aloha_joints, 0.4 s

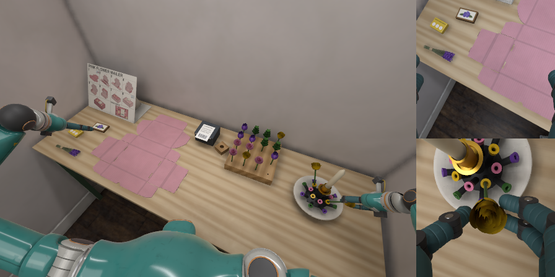R joints 103 132 -101 96 122 -65 75, 330 -611 185, 36 16 -92, -7 -98 -19, 26, tips 0 -22 145, 12 21 146, -12 22 146. L joints 30 104 21 111 -95 92 -61, 457 465 386, 60 23 -77, 8 -97 -23, 126, tips 0 75 145, 12 -74 147, -12 -74 147. Torso joints 454. Base. Camera 6 -117 898, 64 7 -76, 9 -100 -2
[0.527, 1.816, 0.374, 1.932, -1.664, 1.607, -1.073, 1.00, 0.000, 0.075, 0.145, 0.012, -0.074, 0.147, -0.012, -0.074, 0.147, 1.804, 2.298, -1.763, 1.680, 2.121, -1.136, 1.304, 0.21, 0.000, -0.022, 0.145, 0.012, 0.021, 0.146, -0.012, 0.022, 0.146, 0.454, 0.000, 0.000, 0.000]

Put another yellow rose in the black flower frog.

[0.527, 1.816, 0.375, 1.932, -1.664, 1.608, -1.073, 1.00, 0.000, 0.075, 0.145, 0.012, -0.074, 0.147, -0.012, -0.074, 0.147, 1.800, 2.291, -1.775, 1.682, 2.123, -1.118, 1.303, 0.18, 0.000, -0.021, 0.145, 0.012, 0.020, 0.146, -0.012, 0.021, 0.146, 0.454, 0.000, 0.000, 0.000]
